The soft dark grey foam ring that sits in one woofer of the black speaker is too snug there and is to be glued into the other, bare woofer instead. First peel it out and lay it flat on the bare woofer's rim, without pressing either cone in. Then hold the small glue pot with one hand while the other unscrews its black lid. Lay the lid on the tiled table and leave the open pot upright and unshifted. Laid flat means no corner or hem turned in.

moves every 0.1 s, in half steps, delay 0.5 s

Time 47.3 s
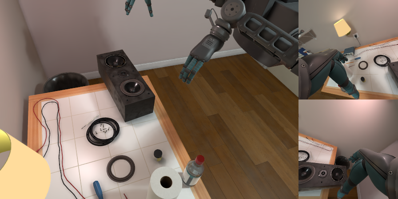C547 R498616502497600496400497502096t515488623i521606624m504606625r487607622e557604582 L547617398490599502569505572096t515512623i521394624m504394625r487393622e633586349

hold
Rm500498500
Ri498500500m500481499r500489501
Ri496500500m500456485r500458494
Ri495500500m502445462r502437467
Rm502459456r503450448
Ri498500500m502483469
Rr501496479
Rm500499494r500499493
Rm500500496r500500495
Rm500500497 Lm500502500
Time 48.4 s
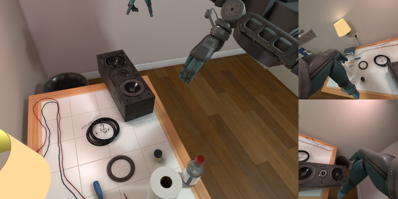C547 R498616502497600496400497502076t515488623i517605624m505552599r488550602e557604582 L547617398490599502569505572096t515512623i521394624m504394625r487393622e633586349

Rr500501498 Li498500500m500519499r500511501
Li496500500m500544485r500542494
Li495500500m502555462r502563467
Lm502541456r503551448
Li498500500m502517469r503523456
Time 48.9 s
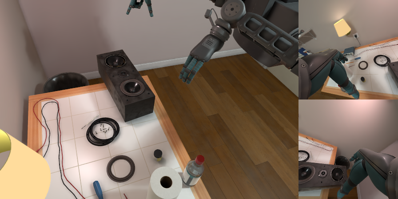C547 R498616502497600496400497502072t515488623i515605624m506544576r490539568e557604582 L547617398490599502569505572096t515512623i521394624m504394625r487393622e633586349

Lr501503477
Lm500501494r500500492
Rt500501500i500499500 Lm500500496r500499496
R497510494498504500500t500512501i500489501
R492524483492510503500t500512501i500488501 Lr500500499
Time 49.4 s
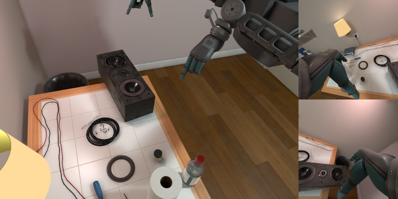C547 R498616502497600496400497502072t515488623i515605624m506544575r490540566e557604582 L547617398490599502569505572072t515512623i516396624m506455585r490460581e633586349

R487544467486518505500t500515501i500485501
R483562455483526508500t500513500i500486500
R480576448479532510500t500513500i500487500
R482584444475536511500t500513500i500488500
R484588443473538511500t500512500i500489500
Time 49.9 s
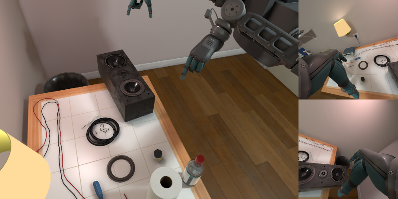C547 R497618501497600495400497505061t515495624i515598625m506544575r490540566e557604581 L547617398490599502569505572072t515512623i515394624m506456575r490459566e633586349

R486592447473538511500t500509500i500495500
R489592449473538513500t500502500i500496500
R491594451473540513500t500502500
R489594453473540511500t500503499i500495499m500500499
R489594455475536511500t501515497i501485497m500500497r500500498
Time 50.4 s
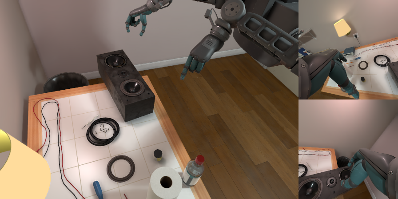C547 R492636487485596478406493532031t515515624i516577625m506544575r490540566e553612575 L547617398490599502569505572072t515512623i515394624m506456575r490460566e633586349

R490588463481530510500t500505499i500495499m500500499r500500499e495530452
R489578471487520507500t501511498i501490498m500500498r500500498e492506461
R486568481490512505500t500492502i499509502m500500502r500500501e493498471
R489570487494508501500t499492502e493498471
R491562489e496500476
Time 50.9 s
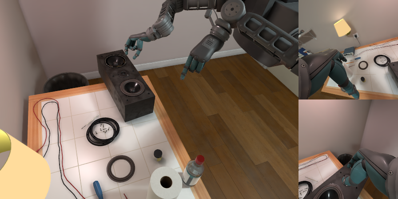C547 R489658474467588465422495562021t515521624i516571625m506544574r490540566e550626563 L547617398490599502569505572072t515512623i515394624m506456575r490460566e633586349

R493548491r500500501e498504482
R496530496500500500500e499500488
R498514500e497494494
Re500500500
hold
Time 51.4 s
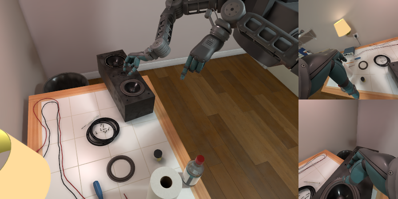C547 R485681466456581462434500576018t515524624i516570625m506544574r490540565e549630552 L547617398490599502569505572072t515512623i515394624m506456575r490460566e633586349

hold
hold
R500502500
R498506498
R498510496
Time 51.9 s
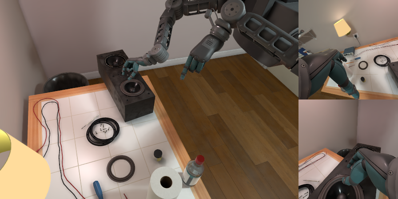C547 R484687466456581461435500576021t515522625i515572625m506544574r490540566e548630549 L547617398490599502569505572072t515512623i515394624m506456575r490460566e633586349

R498512498
R500512498
R500512498e497496492
R498510498
R496510498
R498512500e497494494
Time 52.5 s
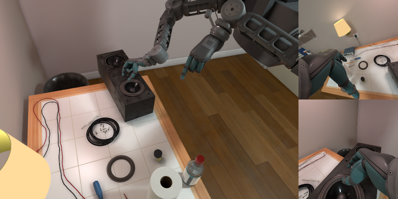C547 R483688465456581462435500576021t515522625i515572625m506544574r490540566e548630549 L547617398490599502569505572072t515512623i515394624m506456575r490460566e633586349

R500512500e498492496
R500510500e497494494
R500512500
R500510500
R500512500
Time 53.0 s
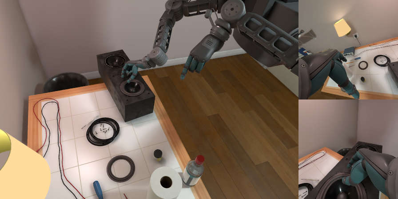C547 R483691465456581462435500576021t515522625i515572625m506544574r490540566e548630547 L547617398490599502569505572072t515512623i515394624m506456575r490460566e633586349

R500500500
Ri499501500
hold
hold
hold
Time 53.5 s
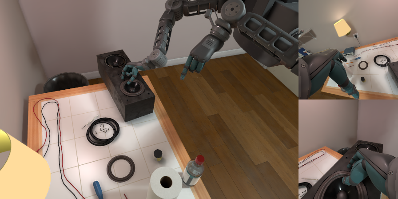C547 R483694465455581462435500576021t515522625i516571625m506544574r490540566e548629546 L547617398490599502569505572072t515512623i515394624m506456575r490460566e633586349

hold
R506502497504500504500
R508502495507500507500t500506499i500496500e496492484
R506502495505500506500t500506500
R502500498502500502500t500506500i500495500
Rt500504500i500495500
Rt500505500i500495500
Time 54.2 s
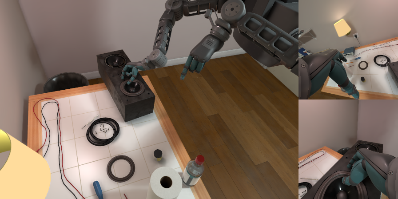C547 R483694465456581462434500576021t515522625i515571625m506544574r490540566e548629546 L547617398490599502569505572072t515512623i515394624m506456575r490460566e633586349

Ri500495500
Rt500504500i500495500
Rt500505500i500495500
Rt500505500i500499500
Rt500505500i500501500
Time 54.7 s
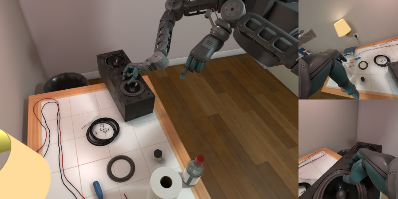C547 R484694464453581465435495575012t515528625i515567625m506544574r490540566e547628544 L547617398490599502569505572072t515512623i515394624m506456575r490460566e633586349

Rt500505500
Rt500505500
Rt500505500
Rt500507500
hold
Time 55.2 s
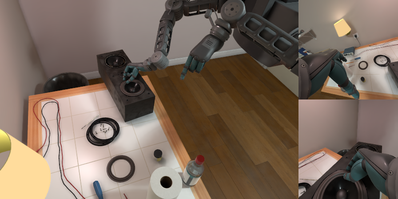C547 R484694464453581465435495575003t515535625i515562626m506544574r490540566e547628544 L547617398490599502569505572072t515512623i515394624m506456575r490460566e633586349

Rt500507499
Rt500510496i501488497m500500499r500500499
Rt500511496i502487497m500500497r500500498
Rt500510496i502487496r500500497
Rt500512496i502488497m500500497
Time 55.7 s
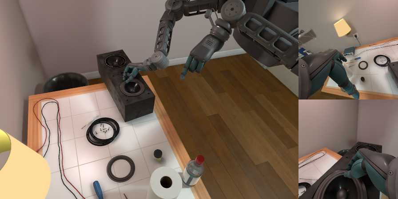C547 R484694464453581464435495575000t515541625i515563626m506544574r490540566e547628544 L547617398490599502569505572072t515512623i515394624m506456575r490460566e633586349

Rt500513495i502487496m500500498r500501498
Rt500514495i502486495m500500498r500501498
Rt500515494i502485494m500500498
R500500498t501517494i503484494r500500498
R502488498t501518493i503483494e496484498
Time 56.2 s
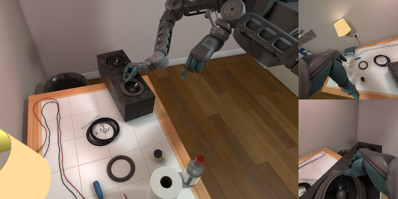C547 R484694464453581465435495575000t516545625i516559625m506544572r490540565e547628544 L547617398490599502569505572072t515512623i515394624m506456575r490460566e633586349

R504470496t501519492i503482493m500500499e492466497
R503456494t501521492i503479492m500500498e492464499
R505454491t502522491i504478491m500500497r500501498e494472501
R513450487t501518493i503481493m500500497r500501497
R518442482t501518493m500500497
R516432482m500500497r500501498
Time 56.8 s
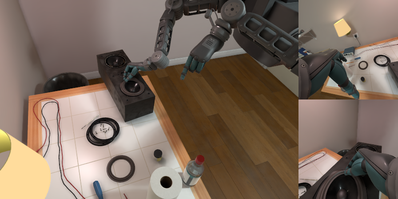C547 R484692464453581464435495575000t516546625i516559626m506544569r490541560e547627544 L547617398490599502569505572072t515512623i515394624m506456575r490460566e633586349

R513426491m500501498r500501498
R500422518m500501498
R483422550
R472440577498500498500
R467462590
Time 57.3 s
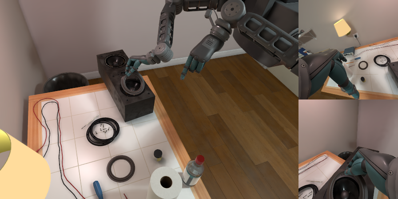C547 R487678461453581464435495575000t516546625i516559626m506544565r490542558e545619544 L547617398490599502569505572072t515512623i515394624m506456575r490460566e633586349

R466484600498500498500
R466496600496500498500
R469502592496500498500
R472504579498500498500
R473506565498500498500
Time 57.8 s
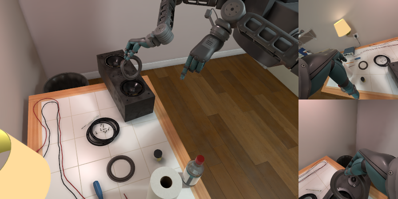C547 R484660472453581464435496576000t516546625i516559626m506545563r490543556e546610554 L547617398490599502569505572072t515512623i515394624m506456575r490460566e633586349

R471510553
R471512547
R470514543
R472514537
R475514529
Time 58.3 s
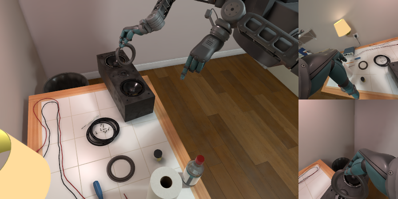C547 R477658494454580462434499575000t516546625i516559626m506545563r490543556e553609575 L547617398490599502569505572072t515512623i515394624m506456575r490460566e633586349

R486508516
hold
R500500500
hold
hold
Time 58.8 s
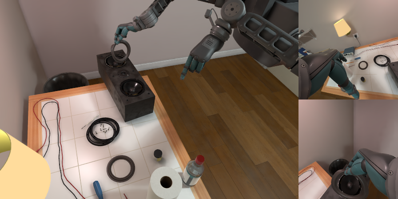C547 R468662507455580461434500575000t516546625i516559626m506545563r490543556e557610581 L547617398490599502569505572072t515512623i515394624m506456575r490460566e633586349

hold
R500500500
hold
hold
R509506491
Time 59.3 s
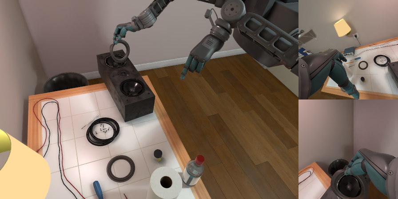C547 R467663509455580461434500575000t516546625i516559626m506545563r490543556e557611582 L547617398490599502569505572072t515512623i515394624m506456575r490460566e633586349

R516516482
R509530487
R494538501e495508490
R478540518e497508494
R465540530e500510498
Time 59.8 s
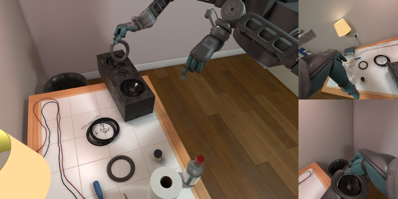C547 R467663509455580461434499576000t516546625i516559626m506545563r490543556e557611582 L547617398490599502569505572072t515512623i515394624m506456575r490460566e633586349

R463544534e500514498
R467548530
R472548523
R478546518
R485542514
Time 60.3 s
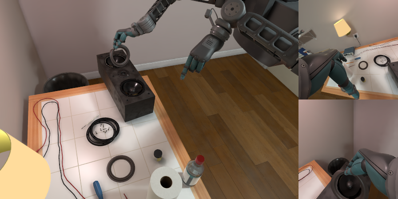C547 R465672509455580461434500576000t516546625i516559626m506545563r490543556e556613580 L547617398490599502569505572072t515512623i515394624m506456575r490460566e633586349

R489536511
R493530509
R494526505
R496524502
R496520502
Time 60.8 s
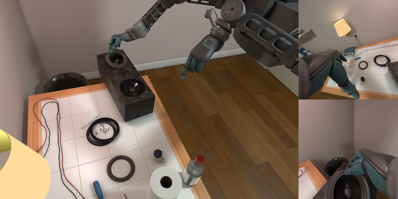C547 R458684515455580461434500575000t516546625i516559626m506545563r490543556e555617578 L547617398490599502569505572072t515512623i515394624m506456575r490460566e633586349

R496512504
R498504502
hold
hold
hold
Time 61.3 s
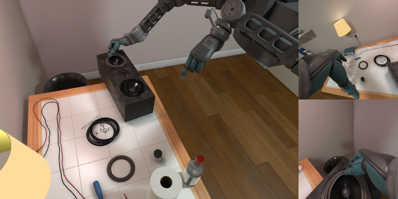C547 R456692517455580461434500575000t516546625i516559626m506545563r490543556e555621576 L547617398490599502569505572072t515512623i515394624m506456575r490460566e633586349

R500498500t501515494i503483494m500499501r500500501
Rt500501498i501493497m500498503r500498504
R500496500t500490500i500505499m500499508r500498508
R500496500t499483500i499509500m500499509r500500507
R500496500t499479499i499511500r500499506
R500496500t499487499i499506500m500499503
R500496500t500495500i500502500m500500502
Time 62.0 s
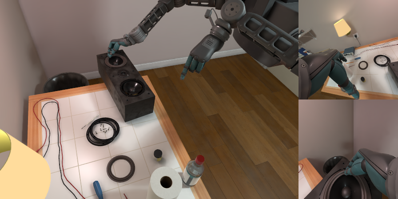C547 R456692517455580461434500575000t516545625i516559626m506545563r490543556e555621576 L547617398490599502569505572072t515512623i515394624m506456575r490460566e633586349

R500494500
R500486500
R502474498
R507466491
R512464485i500499500
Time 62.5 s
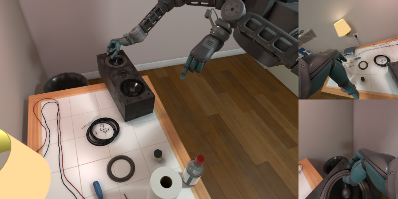C547 R456692517455580461434500575015t515526624i515568625m506543573r490540566e555621576 L547617398490599502569505572072t515512623i515394624m506456575r490460566e633586349

R516466480
R514470482
R509484489
hold
R500500500
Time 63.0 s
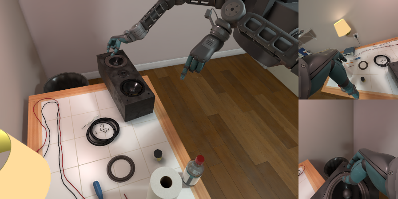C547 R457686516455580461434499576016t515525625i515569625m507543574r490540566e555619577 L547617398490599502569505572072t515512623i515394624m506456575r490460566e633586349

hold
B501500500
R500500500 B507500500
B519500500
B533500500
B545500500
B554500500
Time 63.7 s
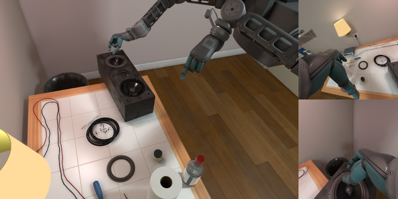C547 R459681513455580461434500575015t515525625i515568625m507543574r490540566e555617578 L547617398490599502569505572072t515512623i515394624m506456575r490460566e633586349

B560500500
B563500500
B562500500
B557500500
B549500500
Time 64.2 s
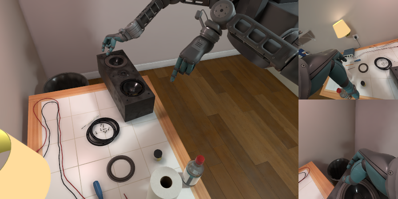C547 R448681509455580461434500576015t515525625i515568625m507543574r490540566e543617574 L535617394490599502569505572072t515512623i515394624m506456575r490460566e621586345

B539500500
B526500500
B512500500
B502500504
B499500513
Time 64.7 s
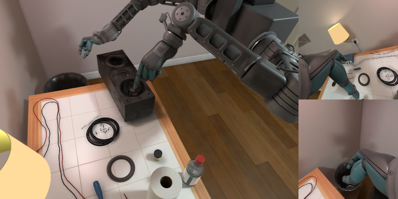C547 R416680498455580461434499575015t515525625i515568625m507543574r490540566e513617563 L504617383490599502569505572072t515512623i515394624m506456575r490460566e590586335

B499500526
B500500538
B501500549
B501500558
B500500566
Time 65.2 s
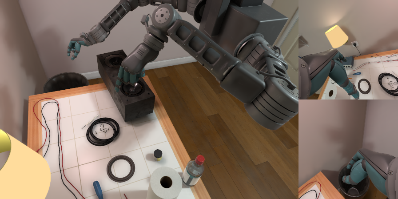C547 R404680494455580461434500575015t515525625i515568625m507543574r490540566e501617559 L492617379490599502569505572072t515512623i515394624m506456575r490460566e579586331

B500500572
B500500576
B500500577
B500500577
B500500575
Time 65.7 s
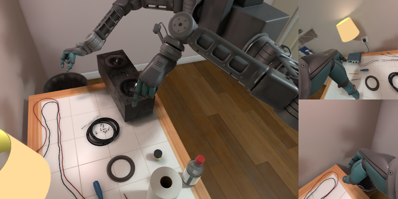C547 R403681469460580456425500566015t515525625i515568625m507543574r490540566e488617543 L505617366490599501559505580072t515512623i515394624m506456575r490460566e599586329

B500500570
B500500563
B500500555
B500500546
B500500535
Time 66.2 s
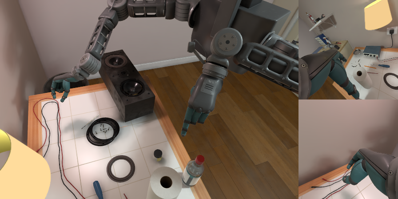C547 R411681409476580446409500541015t515525625i515568625m507543574r490540566e470617508 L539617342490599498532505594072t515512623i515394624m506456575r490460566e637586334

B500500523
B500500511
hold
hold
hold
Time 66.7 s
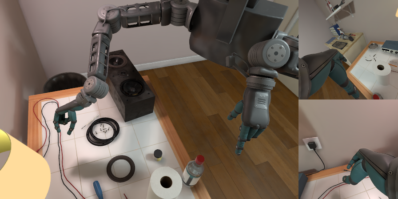C547 R426681370487580442402500521015t515525625i515568625m507543574r490540566e464617478 L566617331491599496512505599072t515512623i515394624m506456575r490460566e666586345

hold
hold
Rt500498500i500504501m500500502
Rt500488502i500515502m499502516
Rt500474501i503526501m498519539
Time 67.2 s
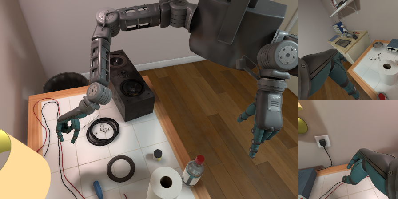C547 R432681360491580441401499515015t515525625i515568625m507543574r490540566e463617472 L574617330491599495506505600072t515512623i515394624m506456575r490460566e671586348

Rt500469499i507530498m498547546
Rt500474497i504520498m500558532
Ri506512498m502542512
Ri503505499m502522501
hold
Rm500503499
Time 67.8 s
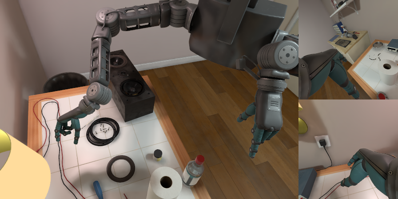C547 R432681360491580441401500515036t515513627i516583627m505546594r490540566e463617472 L574617330491599495506505600072t515512623i515394624m506456575r490460566e671586348

hold
hold
R516500501503502499500t500515502i500491501m500491500 L485514504499498504500t500491502i500509502
R535500502507502497500t500518502i500488501m500488500 L467532506498494511500t500488501i500511501
R561502503512504496500t500516501i500487500m500488500 L446552511496490517500t500488501i500513501
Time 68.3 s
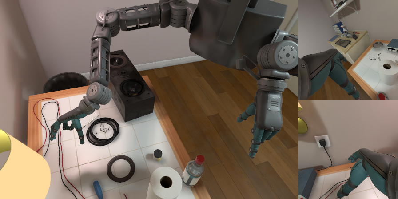C547 R432681360491580441401500515096t515488623i523606624m506606625r490540566e463617472 L574617330491599495506505600072t515512623i515394624m506456575r490460566e671586348

R579502506517504497500t500510500i500489500m500488500 L433566517496488519500t500496501i500504501m500500499
R593504506518506495500i500495500m500490500 L428576523494486523500t500483501i500517501m500500497r500499498
R598506506519506494500i500495500m500495500 L430582527496486524500t500497500i500504500m500500499r500499500
R599508508521506495500t500503500i500499500m501500500 L436586533496486524500t500485499i500515499m500500498r500500499
R596510508521506495500t500509500i500496500m500498500r500500499 L442588538494486523500t500505499i500493499m500500502r500501501
R598510509521506495500t500502500i500498500m500498500r499500500 L448590547493486524500
